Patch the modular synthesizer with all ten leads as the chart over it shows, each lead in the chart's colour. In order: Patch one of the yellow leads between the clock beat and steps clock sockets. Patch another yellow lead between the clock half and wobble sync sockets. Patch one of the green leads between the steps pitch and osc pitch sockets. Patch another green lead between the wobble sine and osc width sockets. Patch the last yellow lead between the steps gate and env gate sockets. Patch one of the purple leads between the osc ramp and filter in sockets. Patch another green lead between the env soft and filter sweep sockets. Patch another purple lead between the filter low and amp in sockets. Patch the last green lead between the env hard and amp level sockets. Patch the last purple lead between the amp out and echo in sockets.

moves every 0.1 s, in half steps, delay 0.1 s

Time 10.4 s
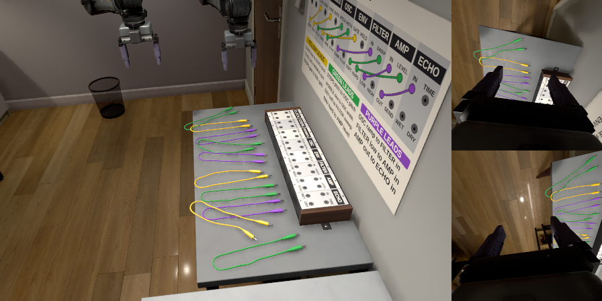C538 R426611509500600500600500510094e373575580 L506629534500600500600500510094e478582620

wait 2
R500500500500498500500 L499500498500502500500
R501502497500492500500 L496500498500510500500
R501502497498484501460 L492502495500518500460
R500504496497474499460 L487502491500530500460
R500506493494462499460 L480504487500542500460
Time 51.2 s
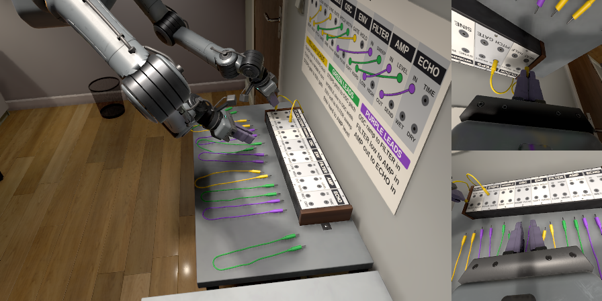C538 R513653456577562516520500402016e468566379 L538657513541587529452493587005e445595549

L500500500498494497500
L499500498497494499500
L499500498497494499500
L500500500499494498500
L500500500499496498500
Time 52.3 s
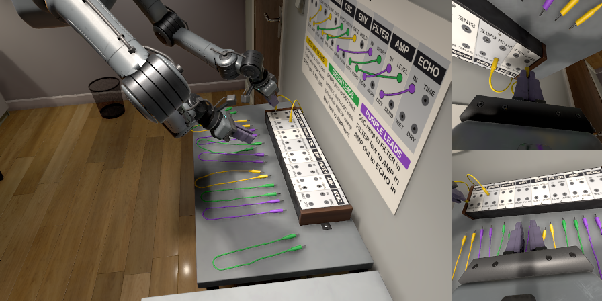C538 R513653456577562516520500402016e468566379 L538657513540587529446497584005e444596547

L499510498
L500512500
L500508500
hold
L499506498
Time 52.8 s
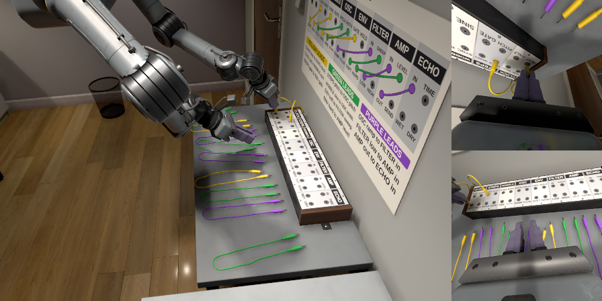C538 R513653456577562516520500402016e468566379 L538659513541587529446498584005e444596547

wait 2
L498504501
hold
L498508501
L497512499
L494518502
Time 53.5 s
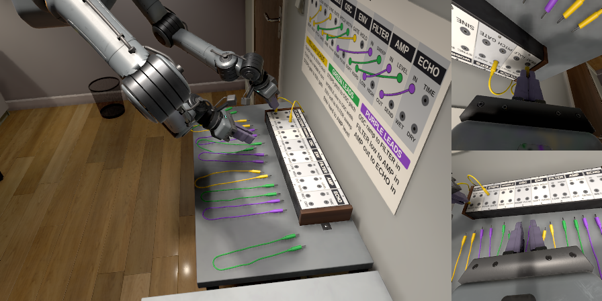C538 R513653456577562516520500402016e468566379 L538659513541587529446498584005e444596546

L490522504
L487526506
L484532508
L480534510
L483530511
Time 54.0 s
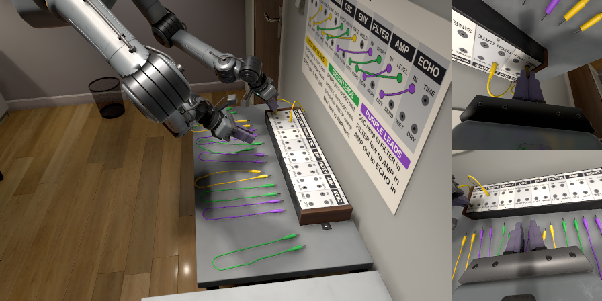C538 R514653456577562516520500402016e468566379 L538662513543586529446499584005e443597547

L483530511
hold
L487522509
L492514505501498509500
L497506502
L500500500
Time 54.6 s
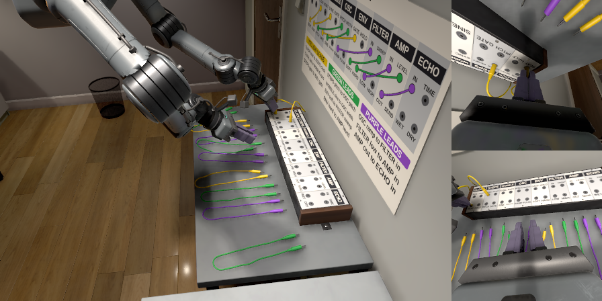C538 R513653456577562516520500402016e468566379 L538662513542586529446498584005e443596546

L502498499
hold
hold
L502500499499500498511
R500500500500502500500 L502502499
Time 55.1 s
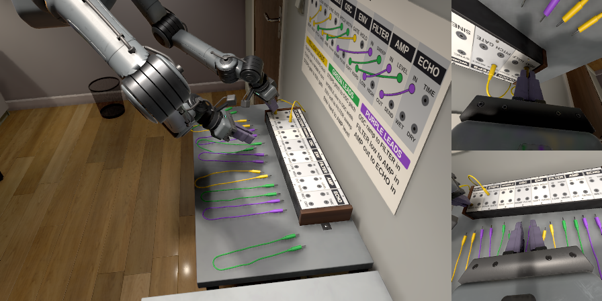C538 R513653456577562516520500402016e468566379 L538662513540587529445497584005e444596545

hold
R499502498499504498500
R496500498499504498500
R494500499501504497500e492514505 L498500501
R497500499501506497500e488520503 L492488495
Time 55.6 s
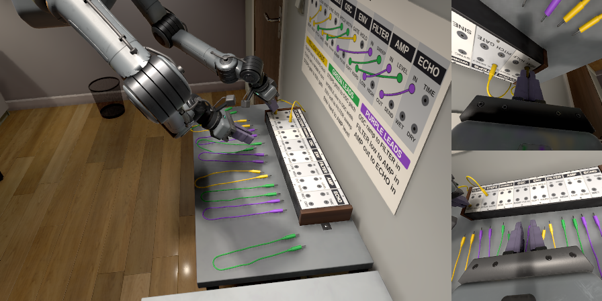C538 R513653456578562514517500402016e468567380 L538662513541587529445498584005e444596545

R496500500501506497500e490518506 L487474491
R497500502501506497500e496516512 L484464489
R495502515499506498500 L483456485
R493508559499506498500 L480454487503502501500
R489516602 L483452492504504500500
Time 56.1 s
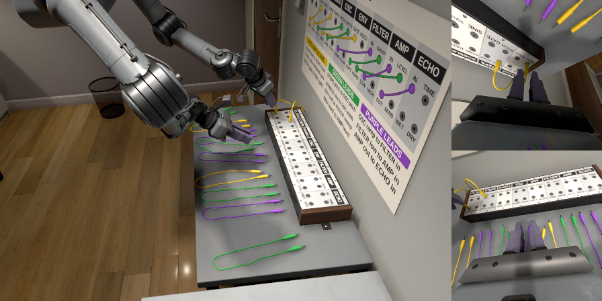C538 R511653459580560509511499401016e467574388 L534653509541587529446498584016e444596550

R489526602502502499500 L488460508509514499500
R491532572 L492468517515530498500
R494534535 L489476528527550494500
R498532511 L488482536540566491500
R500524500 L483488544550578489500
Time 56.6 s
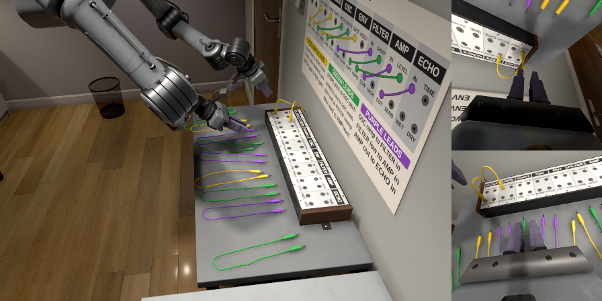C538 R509660478580559508510500400016e467583403 L531644513550581529467487593016e446593563

R500514500 L477492543557582490500
L470496543561576492500
L467496542561568495500
L464498544559558500500
L460498545561552506500
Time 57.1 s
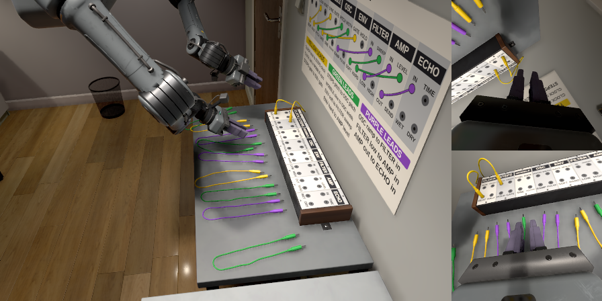C538 R509663478580559508510500400016e465585404 L523641524576562522529438573016e456573589

L458498539561548513500
L460500530562544515500
L461500517562544515500
L463498505560544516500
L461500499560544516500
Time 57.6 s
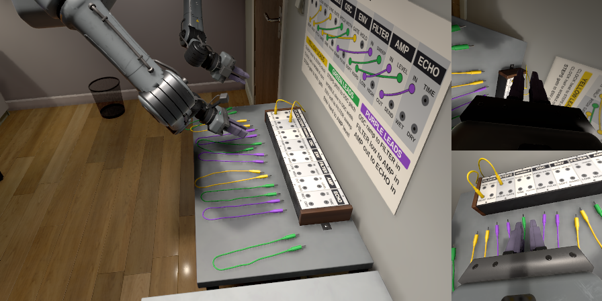C538 R509663478580559508510500401016e466585404 L511641535579558520559419500016e467552592

L462502496560544516500
L463500495560544516500
L462500496560544516500
L463502495560544516500
L468502494559542515500
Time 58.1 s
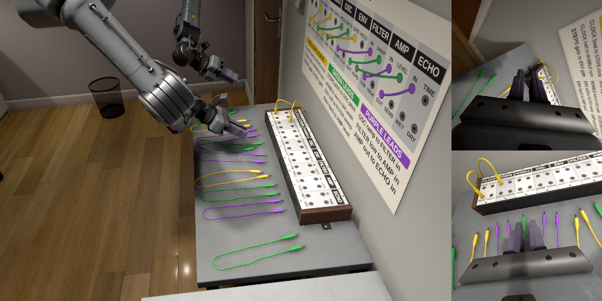C538 R509663478580559508510500401016e466585404 L501641534579558520557444440016e470549589

L472508497555538512500
L478518500552532512500
L484530501544522505500
L488542500532510501500
L494554502522502498500
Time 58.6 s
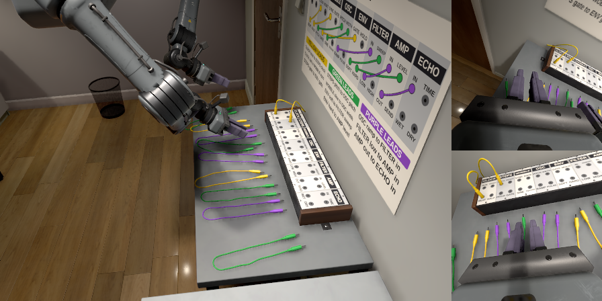C538 R509663478580559508510500400016e466585404 L494645534580556524534491407016e470555585

L497560502511496495500
L498562501504494495500
L501564502502496496500
L501560502
L500552500
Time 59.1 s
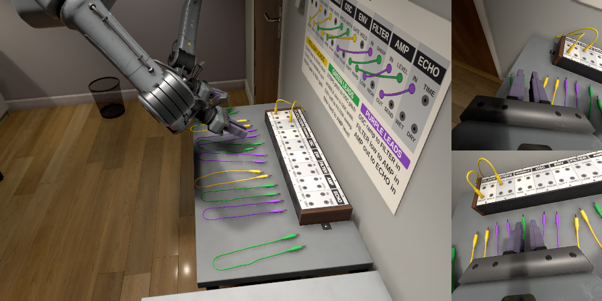C538 R509663478580559508510500400016e466585404 L493662534581550531536501407016e468567574

L500538500
L497526499
L500514500
L500506500
L500502500
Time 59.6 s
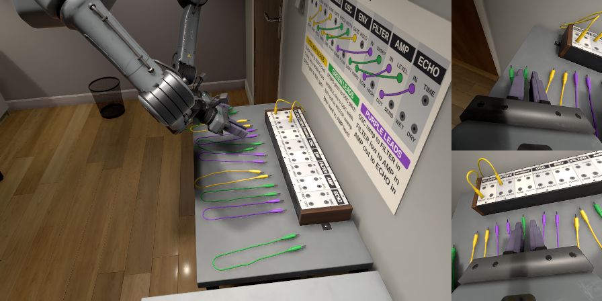C538 R509663478580559508510500400016e466585404 L493671534581550531536500407016e466572569

hold
hold
L503500501500498500500
L506502501500496500500
L509510504500496500500
L513516506500496500500
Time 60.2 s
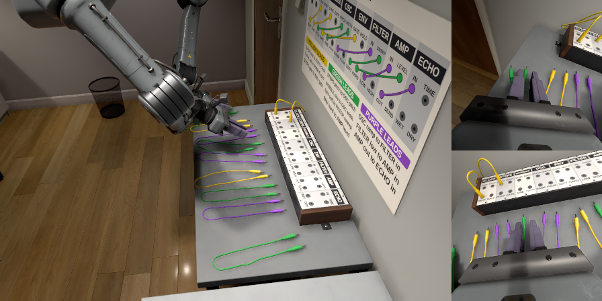C538 R509663478580559508510500400016e466585404 L494672534580550533538500407016e465574569

L511520502500496500500
L506522501500496500500
L503518501
L503512501
R500500500 L500506500
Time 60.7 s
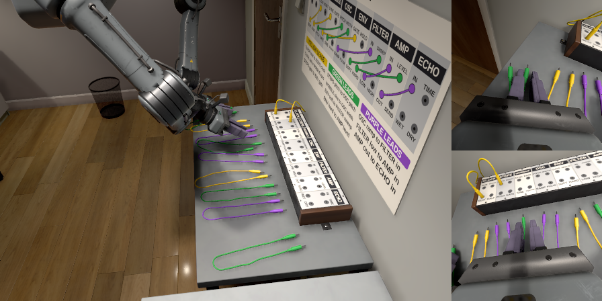C538 R509663478580559508510500400016e466585404 L496677535579550535540500409016e464576568

hold
hold
L500500500500500500484
hold
hold
hold
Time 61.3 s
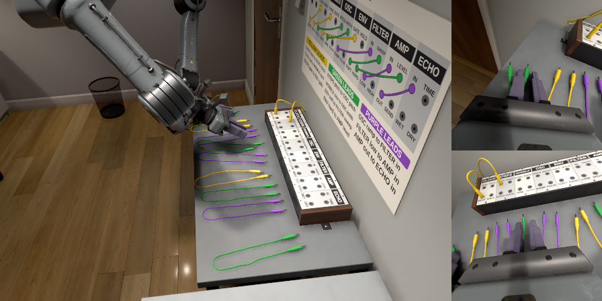C538 R509663478580559508510500400016e465585404 L496678535579550535540500408009e463577567

hold
hold
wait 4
Le494504509
hold
Le492508503
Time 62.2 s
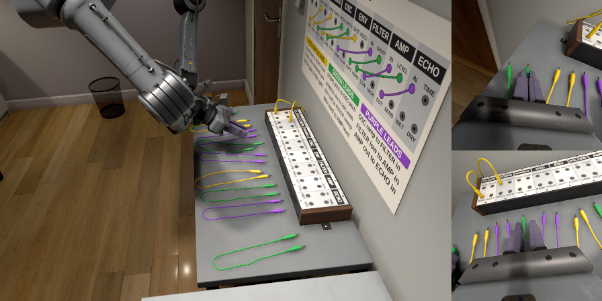C538 R509664478580559508510500401016e466585404 L496678535579550535541501409006e463578568

hold
Le487512499
Le485518498
Le485518498
Le483518496
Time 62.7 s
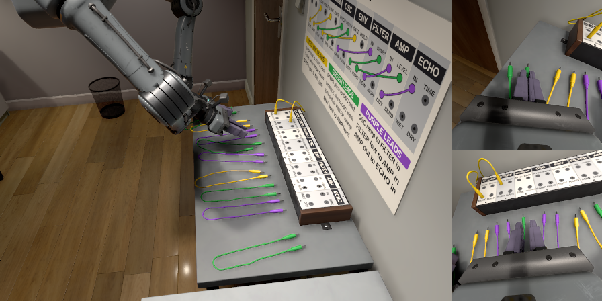C538 R509664478580559508510500401016e466585404 L496678535579550535540500408006e459581568

Le479520497
Le477522498
Le475522497
hold
hold
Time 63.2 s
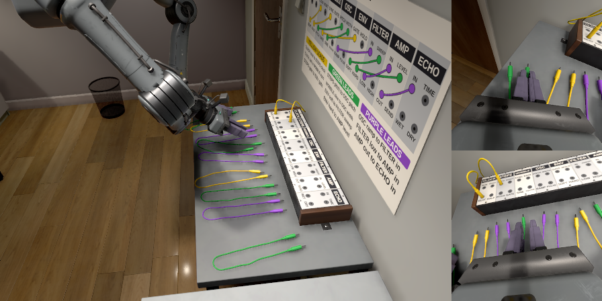C538 R509663478580559508510500401016e465584404 L496678535579550535540500409006e454586567

L500500500
hold
hold
Le488510503
Le476520503
L498502501500500500500e469524503
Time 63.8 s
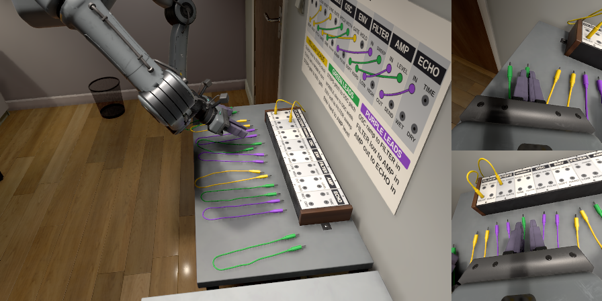C538 R509663478580559508510500401016e465585404 L496678535579550535540500408006e451588567

Le464524504
Le461526506
Le459526507
Le458524508
Le453522508
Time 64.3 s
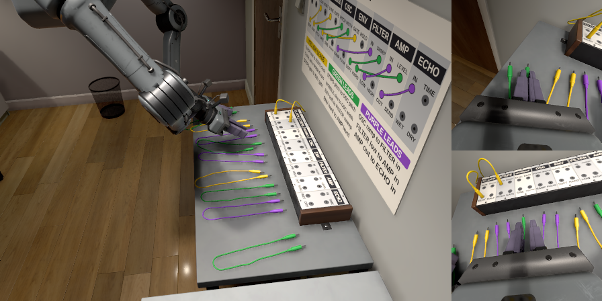C538 R509663478580559508510500400016e466585404 L496678535579550535540500408006e441595569

Le452522507
Le451520505
Le452518502
Le452518502
Le452518500
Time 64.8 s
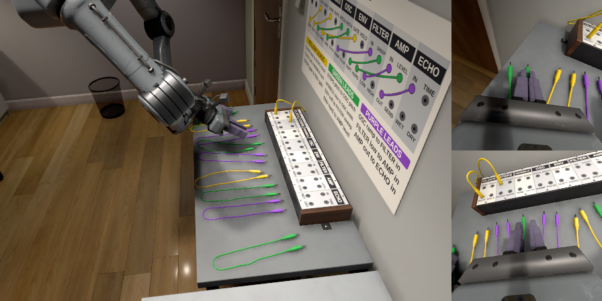C538 R509663478580559508510500401016e465584404 L496678535579550535540500408006e430600570

Le450516496
L500500500e451514493
L500494500e468508499
L500484500e490500506
L502466499e494498513
